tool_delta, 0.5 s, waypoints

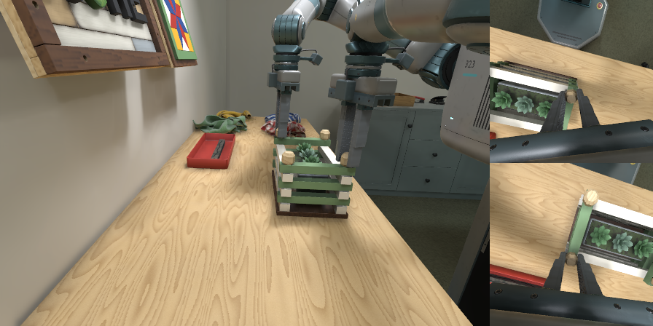R 107 189 762, 0 100 0, 9 0 -100, 25. L 222 189 546, 0 100 0, 34 0 -94, 25. Base. Camera 1127, 1 35 94, 100 -3 0

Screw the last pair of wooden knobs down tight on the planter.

R500500500500501641475 L500500500500501642475
